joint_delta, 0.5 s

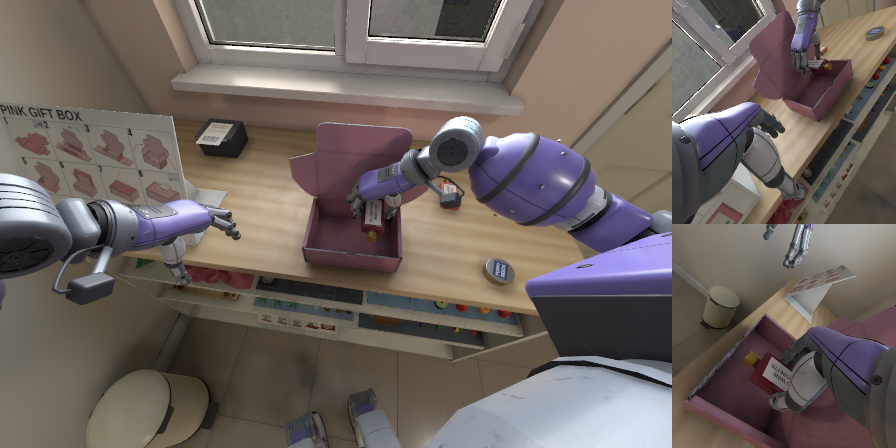R joints 35 60 -27 119 75 -64 -30, 402 -204 968, 10 -5 -99, 42 91 0, 45, tips 15 16 124, 21 75 126, 4 75 125, -12 75 122. L joints 61 62 -53 135 64 -66 17, 363 120 1031, 0 0 -100, -64 77 0, 88, tips 15 4 124, 21 -99 126, 4 -98 126, -12 -99 122. Torso joints 506. Base. Head -18 54. Camera 109 -23 1391, 56 -18 -81, -31 -95 0

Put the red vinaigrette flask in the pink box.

R463477478463466546465485t502527494i499485497m500491498r500495499 L500500500500500500500499t500500500i500499500m500500500r500500500 B500500500
